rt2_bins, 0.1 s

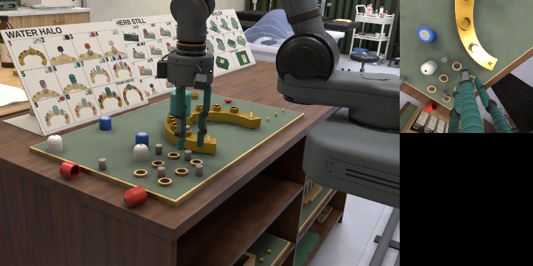R 447 104 67, 0 0 -100, 3 -100 0, 41. Base. Camera -78 850 426, 52 -78 -35, -82 -56 4

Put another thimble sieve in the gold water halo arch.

0 128 128 123 128 128 128 173 128 128 128
